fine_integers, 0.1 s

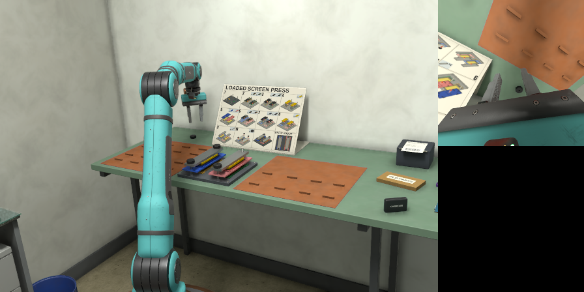R 874 72 131, 0 0 -100, -41 91 0, 42. Base. Camera -1101 -532 683, 92 23 -32, 22 -97 -7
87410,7205,13089,6611,-30687,53,4185,0,0,0

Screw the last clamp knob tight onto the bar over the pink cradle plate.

92345,9540,12476,9512,-29905,61,4185,-9,-3,-1
